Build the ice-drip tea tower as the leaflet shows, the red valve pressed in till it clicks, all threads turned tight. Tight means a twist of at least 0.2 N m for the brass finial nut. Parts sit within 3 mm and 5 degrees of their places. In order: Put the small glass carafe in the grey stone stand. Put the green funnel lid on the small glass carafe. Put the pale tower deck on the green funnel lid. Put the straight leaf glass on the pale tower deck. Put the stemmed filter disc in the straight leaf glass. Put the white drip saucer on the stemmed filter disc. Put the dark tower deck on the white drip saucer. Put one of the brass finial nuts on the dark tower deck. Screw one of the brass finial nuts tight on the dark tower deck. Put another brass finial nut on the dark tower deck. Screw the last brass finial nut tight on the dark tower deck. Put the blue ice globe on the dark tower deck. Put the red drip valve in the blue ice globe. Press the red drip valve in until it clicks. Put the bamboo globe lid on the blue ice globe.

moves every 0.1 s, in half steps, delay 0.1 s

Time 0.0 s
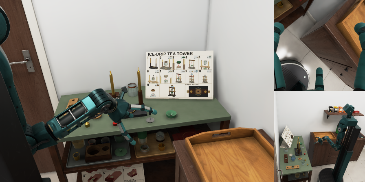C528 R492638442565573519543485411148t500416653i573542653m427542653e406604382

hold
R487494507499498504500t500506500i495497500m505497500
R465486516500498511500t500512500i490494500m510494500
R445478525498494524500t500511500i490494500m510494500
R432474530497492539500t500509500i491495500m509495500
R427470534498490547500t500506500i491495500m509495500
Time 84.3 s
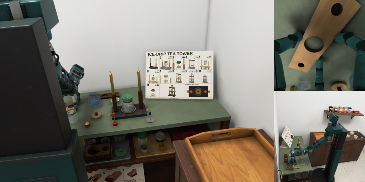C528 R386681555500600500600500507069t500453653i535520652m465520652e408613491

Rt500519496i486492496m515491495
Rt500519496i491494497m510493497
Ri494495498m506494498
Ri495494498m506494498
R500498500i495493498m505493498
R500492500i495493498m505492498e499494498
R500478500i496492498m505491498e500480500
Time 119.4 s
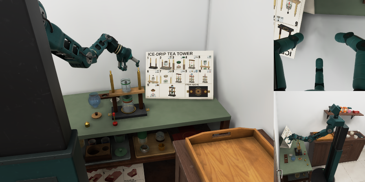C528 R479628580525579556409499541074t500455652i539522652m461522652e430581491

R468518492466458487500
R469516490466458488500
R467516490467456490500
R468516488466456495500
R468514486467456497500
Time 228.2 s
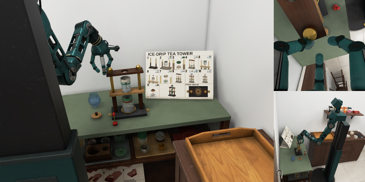C528 R448613529500600500429500430040t500473652i525514653m475514652e421584459

R526500491t500495501
R519500487t500499500
R507500491t500501500
Rt500503499
R500500500t500504499
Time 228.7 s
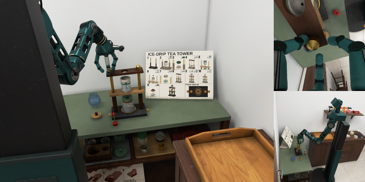C528 R453613527500600500429500430046t500465654i525514653m475514652e422584459

Rt500506499
Rt500506499
R502498495t500506499
R503500490t500507498
R503500484
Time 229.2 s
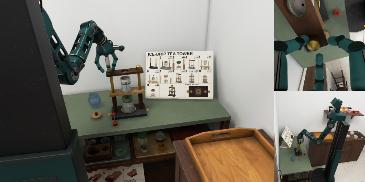C528 R454613527500600500429500430044t500467654i525514653m475514652e422585458

R503500478t500508498
R498500475
R491500475t500509497
R483500476t500510497
R476498481t500510497
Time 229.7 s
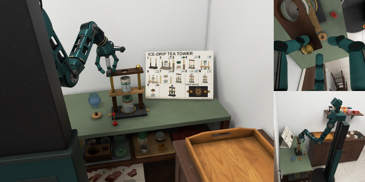C528 R454613522500600500428500430043t500468653i525514653m475514652e421586454

R470500492
R468500500t500502499
R474502509t500497501
R481502517t500495502
R489500523t500495502
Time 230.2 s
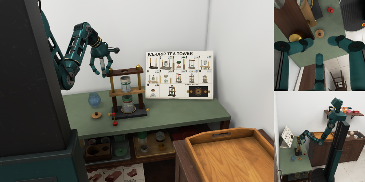C528 R447613522501600500429500430038t500476651i525514653m475514652e419586453

R497500527t500494502
R505500528t500493502
R515500524t500492502
R523500517t500492502
R527502510t500494501
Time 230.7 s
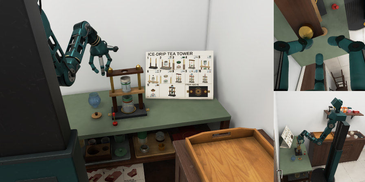C528 R447613528500600500429500430041t500472652i525514653m475514652e420585459

R526502502t500494501
R525500493t500496501
R521498488
R516500486t500502500
R512500485t500503499
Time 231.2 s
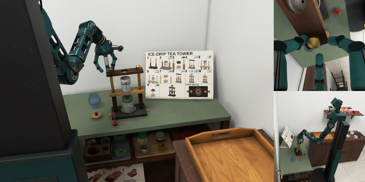C528 R453613528500600500429500430046t500465654i525514653m475514652e422585458

R507500483t500505499
R502500480t500506499
R497500478t500507499
R490500478t500508498
R483500481t500509498
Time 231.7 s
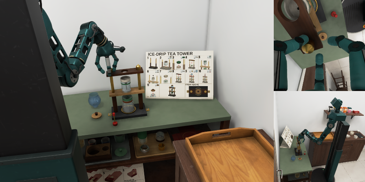C528 R454613523500600500428500430045t500465654i525514653m475514652e422586455

R474500486t500509497
R468500494t500509497
R466500506t500506498
R469502515
R481502524t500499501
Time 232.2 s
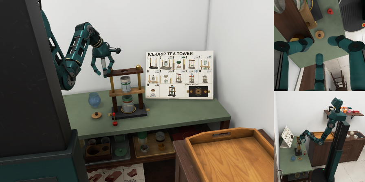C528 R447613521501600500429500430038t500476651i525514653m475514652e419587453

R492500526t500496502
R502498525t500495502
R510500522t500493502
R517500519t500492502
R524500515t500491502
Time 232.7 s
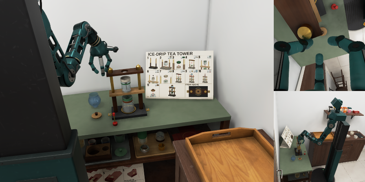C528 R446613527500600500429500430039t500475652i525514653m475514652e420585458

R526502508
R527502499t500494501
R525500491
R519500487
R509500490t500502500
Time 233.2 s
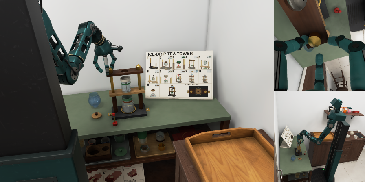C528 R453613528500600500429500430045t500466653i525514653m475514652e422584459

Rt500503500
Rt500504499
Rt500505499
R501500497t500506499
R502498495t500506499
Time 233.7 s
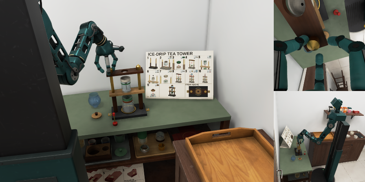C528 R453613528500600500429500430044t500467653i525514653m475514652e422584459

R503500490t500506498
R503500484t500507498
R504500480
R500500475t500508498
R493500473t500509497
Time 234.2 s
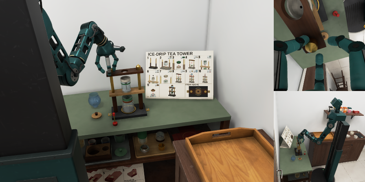C528 R455613525500600500429501430044t500467653i525514653m475514652e422585456

R485500476t500510497
R477500483t500510497
R471500491t500508498
R470500500
R473502507t500500501
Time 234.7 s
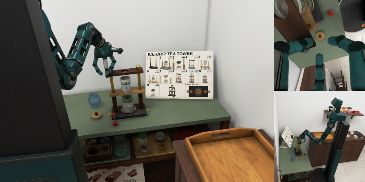C528 R450613520501600500428501430037t500477650i525514653m475514652e420587452

R477502514t500497501
R486500520t500494502
R493500523t500493501
R503500527t500493502
R511500526t500492502
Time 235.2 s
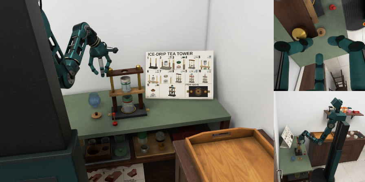C528 R446613525500600500429500430039t500475651i525514653m475514652e419586456

R518500521t500492502
R523502517t500492502
R527502510
R526498502
R524500496500492500500t500499500
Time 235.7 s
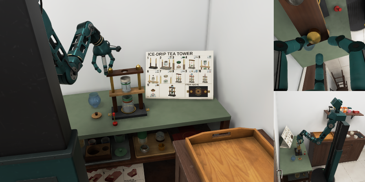C528 R451614529500600500429500430044t500467653i525515653m475514652e422584460

R523500494500482500500t500502500
R520502502502474499500t500504499
R517502511502472499500
R510502509500482500500
hold
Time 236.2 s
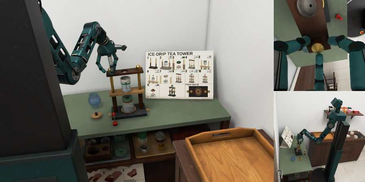C528 R456614530500600500443500418043t500471652i526515653m475514652e424584459

hold
R493498486
R490498472500502500500i498499499
R492498471500512500500
R497500478500524500500
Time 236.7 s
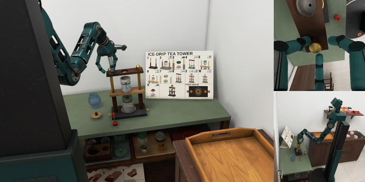C528 R455613527501600501443501418044t500468653i525515652m475514652e423585456

R495502479498528501500t500505499
R490500478498524501500i501500500
R484500478t500508498
R479500482t500509498
R473500488t500510497
